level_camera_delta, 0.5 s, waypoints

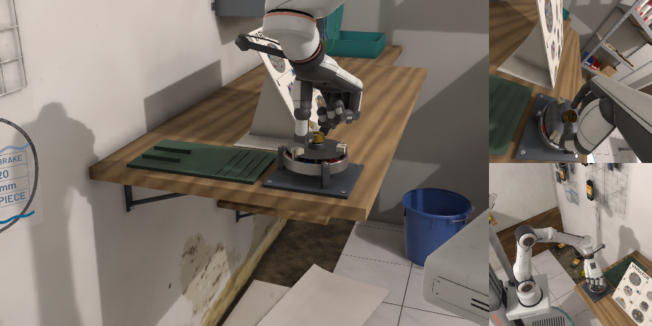R 141 393 1104, 1 100 -1, 61 0 79, 21, tips 23 37 154, 24 96 156, 8 61 105, -14 57 93, -30 56 84. Base. Camera 473, 0 37 93, 100 1 0

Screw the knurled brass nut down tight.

R500500500500391501495t501505500i501495500m500500500r500500500l500500500 B500500500
